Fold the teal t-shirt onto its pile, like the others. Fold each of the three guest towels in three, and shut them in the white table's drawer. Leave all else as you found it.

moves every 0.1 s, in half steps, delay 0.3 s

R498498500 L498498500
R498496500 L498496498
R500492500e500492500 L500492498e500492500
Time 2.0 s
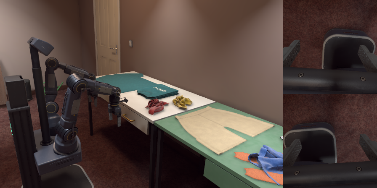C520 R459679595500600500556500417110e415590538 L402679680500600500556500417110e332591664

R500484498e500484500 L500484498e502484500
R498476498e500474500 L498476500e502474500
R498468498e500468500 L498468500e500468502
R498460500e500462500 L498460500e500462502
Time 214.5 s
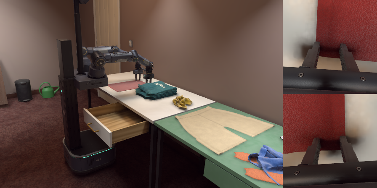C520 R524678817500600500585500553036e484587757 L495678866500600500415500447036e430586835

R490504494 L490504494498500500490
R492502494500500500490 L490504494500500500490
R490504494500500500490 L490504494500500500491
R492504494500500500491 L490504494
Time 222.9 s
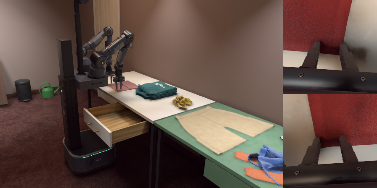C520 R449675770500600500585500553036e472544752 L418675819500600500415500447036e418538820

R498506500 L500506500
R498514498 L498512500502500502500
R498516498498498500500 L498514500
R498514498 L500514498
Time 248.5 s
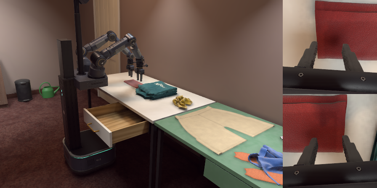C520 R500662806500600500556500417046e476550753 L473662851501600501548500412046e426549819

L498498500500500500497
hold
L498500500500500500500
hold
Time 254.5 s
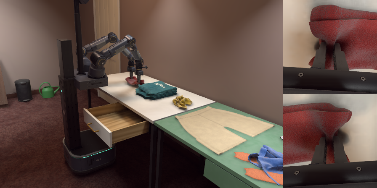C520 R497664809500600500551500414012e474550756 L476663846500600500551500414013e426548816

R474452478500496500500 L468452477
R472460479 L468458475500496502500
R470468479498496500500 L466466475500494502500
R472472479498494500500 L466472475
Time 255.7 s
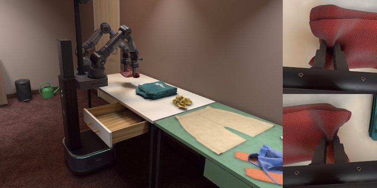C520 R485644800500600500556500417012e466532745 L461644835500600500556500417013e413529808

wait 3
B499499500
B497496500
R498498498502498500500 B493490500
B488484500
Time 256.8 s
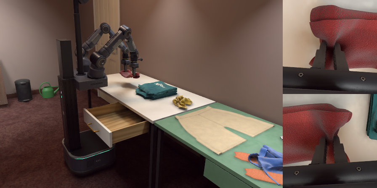C520 R485644795500600500556500417012e466532739 L461644830500600500556500417013e413529803

B470460500
B467457500
B464453500
B462451500
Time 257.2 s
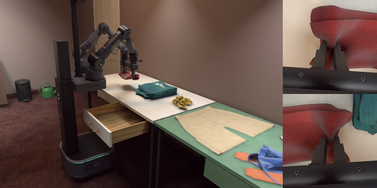C520 R484644776500600500556500417012e465532717 L460644811500600500556500417013e411529781

B461448501
B459446501
B457443500
R498498496 B457443500
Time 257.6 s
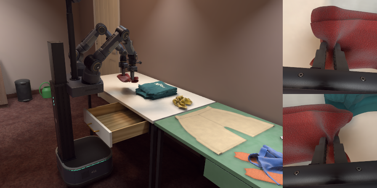C520 R482644753500600500556500417012e463532697 L458644788500600500556500417013e410529761

B457443500
B457443500
B458445500
B457444500
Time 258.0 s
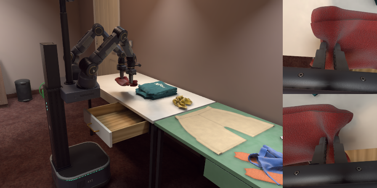C520 R481644722500600500556500417012e462532667 L457644757500600500556500417013e409529730

B460447500
B461448500
B464452500
B465455500
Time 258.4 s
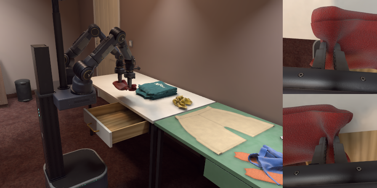C520 R479644687500600500556500417012e460532628 L455644722500600500556500417013e407529692

B468459501
B472463500
B475466500
B479472500
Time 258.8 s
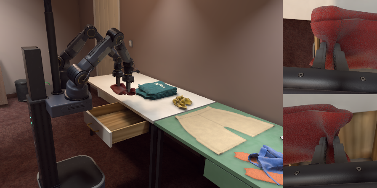C520 R477644661500600500557501417012e459532604 L454644696500600500556500417013e405529667

B482477500
B486482500
B490487500
B495493500
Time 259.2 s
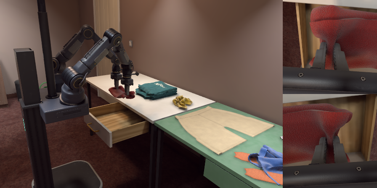C520 R477644644500600500557500418012e458532587 L453644679500600500556500417013e405529651

hold
hold
hold
hold
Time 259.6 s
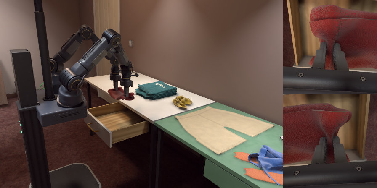C520 R476644638500600500557500418012e458532583 L452644673500600500556500417013e404529646

hold
hold
hold
R498520500 L498520500
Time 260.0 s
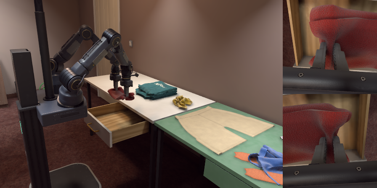C520 R476644638500600500557500417012e458532583 L452644673500600500556500417013e404529646

R498542500 L498542500
R500556500 L500556500
R500560500 L500562500
R498566498 L498566500
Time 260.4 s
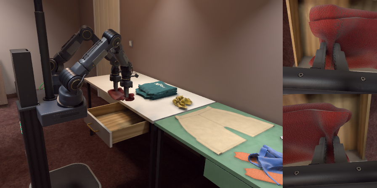C520 R476649638500600500557500417012e459535585 L452648673500600500556500417013e407532647

R498570500 L498570500
R500572500 L498572500
R500572500 L498572500
R498574500 L498574500
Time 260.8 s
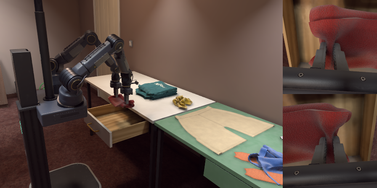C520 R476661638500600500556500417012e461541590 L453661673499600500556500417013e412538649

R498572500 L498572502
R500570500 L498572500
R500570498 L498570500
R500564500 L500564500
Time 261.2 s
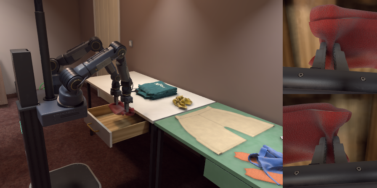C520 R476680639500600500556500417012e465554598 L453680674499600500556500417013e420553654

R498562500 L500562500
R498556500 L498556502
R500548500 L498548500
R500528500 L498528500
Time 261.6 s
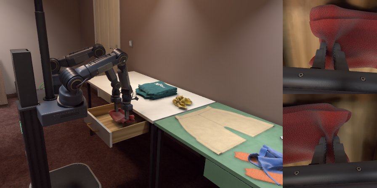C520 R477695639500600500557500417012e467567603 L453695674500600500556500417013e424565656

hold
hold
hold
hold
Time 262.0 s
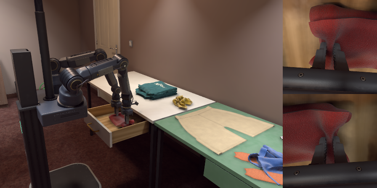C520 R477702639500600500557500417012e467573605 L453702674500600500556500417013e426571657

hold
R498498498
L500498500
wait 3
R498500500 L498502500
R498506500 L498506500
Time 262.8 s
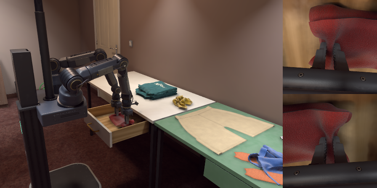C520 R477702639500600500557500417012e467573605 L453702674500600500556500417013e426571657

R500510500 L500508500
R500510498 L500510500
R498510498 L498510500
R498510500e506514496 L498510500
R500508500 L498510500
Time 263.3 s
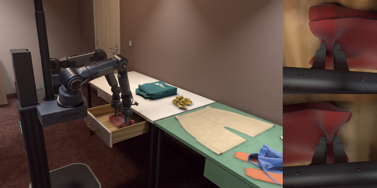C520 R477703639500600500556500417012e467574606 L453703674500600500556500417013e426573658

R500508500 L498510500
R500510500 L500510500
R498510500 L500510500
R498510500 L498510500
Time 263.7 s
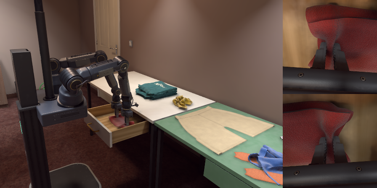C520 R477706639500600500557500418012e468577605 L453706674500600500556500417013e426576658

R498494500 L498494498
hold
hold
hold
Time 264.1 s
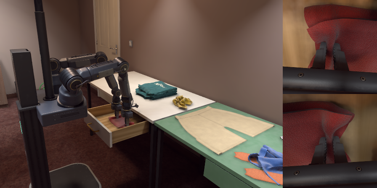C520 R477708639500600500557500418012e468578606 L453708675500600500556500417013e427577658

hold
hold
R498502498 L498500500
R498506498 L498506500
R500510500500502500500 L498510500
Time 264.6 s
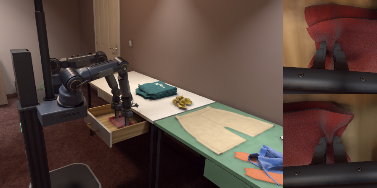C520 R477707639500600500557500418012e468577605 L453707674500600500556500417013e426576658

R500512500 L500510500
R498512500 L500510500
R498496500 L498496500
hold
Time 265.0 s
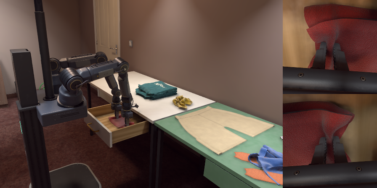C520 R477708639500600500556500417012e468579606 L453708674500600500556500417013e427578658

hold
hold
hold
hold
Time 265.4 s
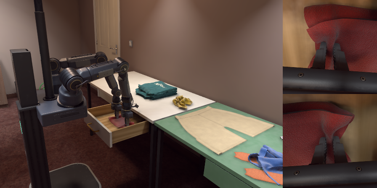C520 R477708639500600500556500417012e468578606 L453708675500600500556500417013e426577658

L498500498500500498509
hold
R498500498500498498500
hold
L500502500
L500500500
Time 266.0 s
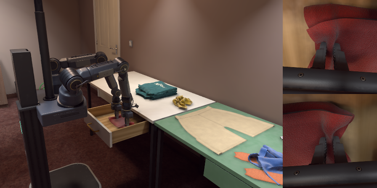C520 R477708639500600500556500417012e468578606 L453708674501600500556500417015e426577658

R500500498500500500510 L498500502502500500510
R502500496500500500508 L496500504502500500506
R504498492500500500516 L494500506500500500504
R504498490 L492500508
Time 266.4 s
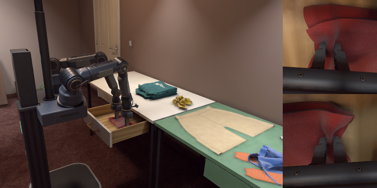C520 R477708639501600500556500417012e468578606 L453708674500600500556500417015e426577658

R504500490498500500515 L492500508500500500512
R504500490 L492500508
R504498492500500500517 L492500508500500500511
R504498492 L492500508
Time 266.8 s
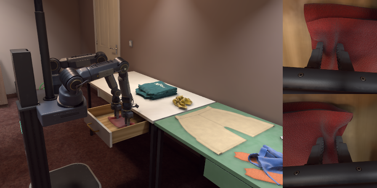C520 R478707638500600500556500417023e468578605 L453708676500600500556500417024e426577659

R504498492500500500508 L492498508500500500508
R504500492 L492498508
R502500494 L494500506
R502502496
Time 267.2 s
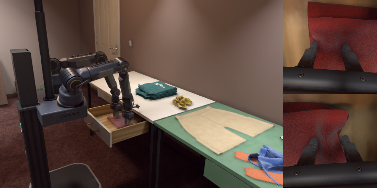C520 R479708636500600500556500417052e470578604 L451708677500600500556500417052e426577661

L498500502
R498500498
hold
hold
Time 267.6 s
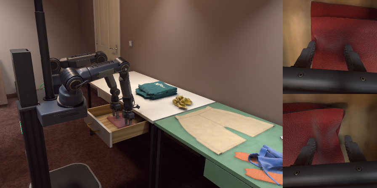C520 R480708635500600500556500417054e470578603 L450708679500600500556500417054e425577662

hold
hold
hold
R498476498 L498476500
